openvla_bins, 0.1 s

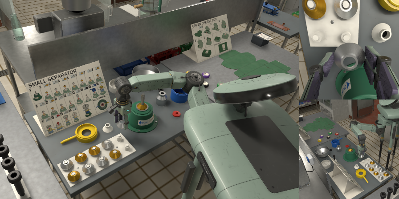R -143 121 1397, -8 75 65, -61 -56 56, 56. Base. Camera 1130, 8 -76 -65

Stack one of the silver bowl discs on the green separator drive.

136 112 127 128 128 128 114 128 128 128
